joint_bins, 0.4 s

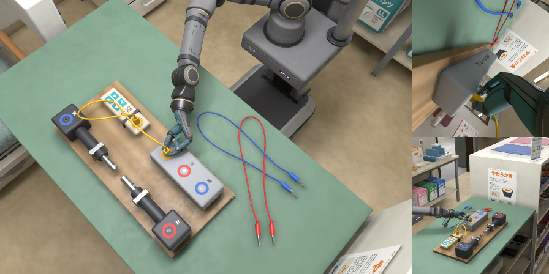R joints -128 -81 -99 88 -35 6 -131, 692 73 89, 97 2 -22, -3 100 -6, 2, tips 10 29 104, 13 50 106, 6 38 52. Torso joints 482. Base. Camera 872 382 996, -29 -27 -92, -70 71 1

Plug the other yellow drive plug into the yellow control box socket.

129 135 129 128 130 130 132 0 128 128 128 128 128 128 128 128 128 128 128 128 128
